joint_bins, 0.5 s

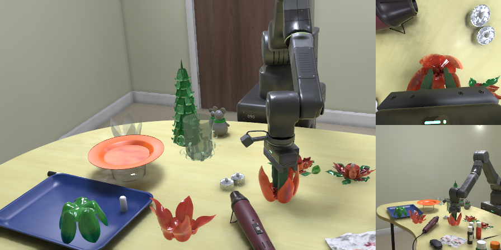R joints -23 58 69 -2 53 -105, 643 170 29, 2 -2 -100, -78 -63 0, 26. Torso joints 412. Camera 1771 504 732, -81 -42 -40, -43 90 -8

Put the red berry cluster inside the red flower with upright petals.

128 128 127 128 128 128 95 128
